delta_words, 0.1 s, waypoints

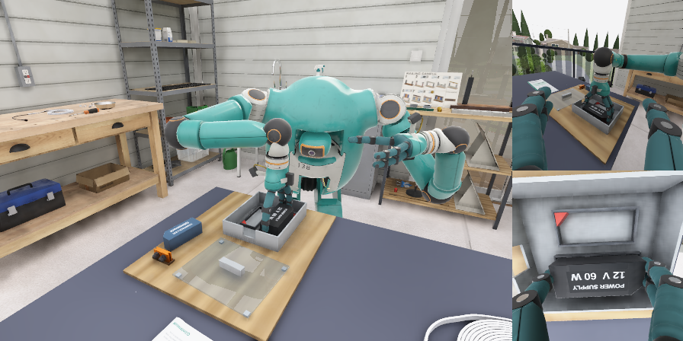R 54 412 696, 1 100 0, 48 0 88, 118, tips 0 -68 146, 12 67 147, -12 67 147. L 279 224 703, -99 7 -10, -10 -5 99, 126, tips 0 75 145, 12 -74 147, -12 -74 147. Camera 454, 0 37 93, 100 0 0

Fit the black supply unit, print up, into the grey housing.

R up 4 tipnear 1 open 6t500496500i500504500m500504500
